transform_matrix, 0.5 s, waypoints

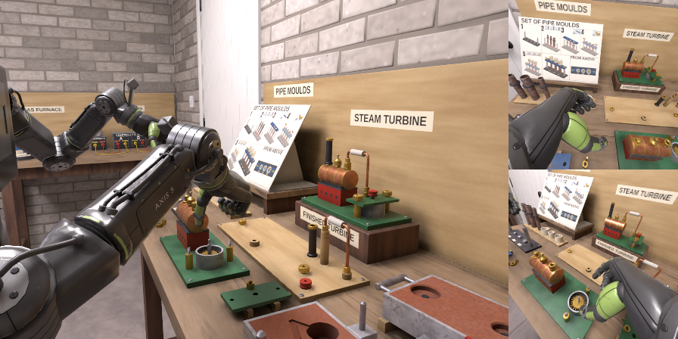R 466 -150 979, -9 50 -86, 94 32 9, 39, tips 15 10 125, 15 84 126, 7 43 74, -10 41 65, -22 39 60. L 457 188 1058, 23 -60 -77, -93 -36 0, 62, tips 15 -8 124, 21 -85 125, 4 -86 126, -13 -86 122, -28 -88 109. Camera 252 -819 1196, 40 90 -18, 91 -41 -1
right matrix: -0.323 0.943 -0.085 0.466 0.807 0.321 0.495 -0.150 0.494 0.091 -0.865 0.979; gripper: 0.039; thumb: 0.015 0.010 0.125; index: 0.015 0.084 0.126; middle: 0.007 0.043 0.074; ring: -0.010 0.041 0.065; little: -0.022 0.039 0.060
left matrix: 0.274 -0.934 0.227 0.457 -0.715 -0.356 -0.601 0.188 0.643 0.002 -0.766 1.058; gripper: 0.062; thumb: 0.015 -0.008 0.124; index: 0.021 -0.085 0.125; middle: 0.004 -0.086 0.126; ring: -0.013 -0.086 0.122; little: -0.028 -0.088 0.109

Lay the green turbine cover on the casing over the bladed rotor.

right matrix: -0.456 0.883 -0.109 0.469 0.769 0.453 0.452 -0.170 0.448 0.122 -0.885 0.995; index: 0.016 0.084 0.125; ring: -0.010 0.040 0.066; little: -0.021 0.039 0.060
left matrix: 0.274 -0.934 0.227 0.457 -0.715 -0.356 -0.602 0.188 0.643 0.003 -0.766 1.058; little: -0.027 -0.087 0.109
